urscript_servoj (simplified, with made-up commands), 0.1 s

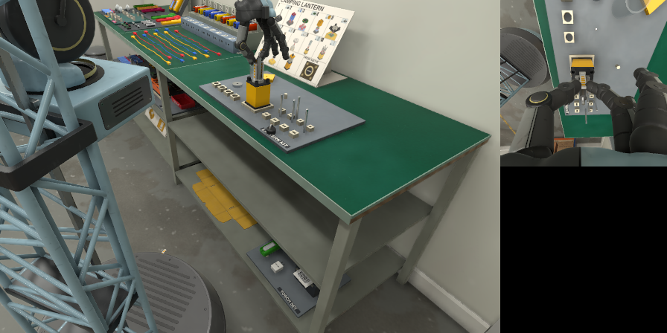R joints 13 28 -6 116 -1 35 21, 611 -190 975, 0 -6 -100, 79 -61 3, 5, tips 0 -16 175, 30 96 176, 0 13 177, -30 95 177. Torso joints 536. Camera -335 -523 1288, 75 27 -60, 36 -93 2
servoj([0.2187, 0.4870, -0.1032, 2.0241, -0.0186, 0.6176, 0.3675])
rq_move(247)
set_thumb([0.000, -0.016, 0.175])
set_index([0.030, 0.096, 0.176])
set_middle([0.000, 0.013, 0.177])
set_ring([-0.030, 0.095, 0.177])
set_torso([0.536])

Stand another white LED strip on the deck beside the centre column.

servoj([0.2195, 0.4903, -0.1031, 2.0257, -0.0183, 0.6129, 0.3668])
rq_move(255)
set_thumb([0.000, 0.008, 0.163])
set_middle([0.000, -0.025, 0.155])
set_ring([-0.030, 0.094, 0.177])
